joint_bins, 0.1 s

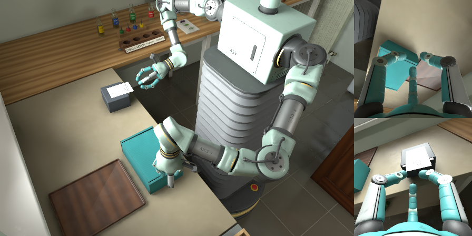R joints 17 76 -92 127 -34 -88 -74, 347 -387 93, 94 -8 -32, -29 -68 -67, 30, tips 0 -23 147, 20 12 147, -20 11 146. L joints 68 30 -67 90 116 -126 -21, 538 172 170, 0 1 -100, 50 87 1, 35, tips 0 26 147, 22 -13 147, -22 -13 146. Torso joints 448. Base. Camera 789 549 989, -39 -54 -75, -83 56 2

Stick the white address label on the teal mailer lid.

131 128 128 125 129 133 119 55 128 128 128 128 128 128 128 128 128 128 128 128 128 128 128 128 63 128 128 128 128 128 128 128 128 128 128 128 128 128
